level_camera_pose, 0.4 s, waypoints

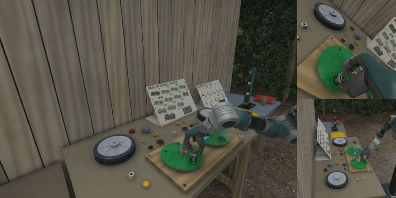R 172 411 520, 0 100 -1, -61 1 79, 24, tips 15 25 124, 24 65 126, 6 63 125, -10 43 56, -22 42 51. Base. Camera 501, -2 31 95, 100 5 0
R543603380500600499439501579024t500500500i500500500m500500500r500500500l500500500 B500500500

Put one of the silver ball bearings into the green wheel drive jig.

R543605380500600499439501579009t501515497i499491498m500494498l501500501
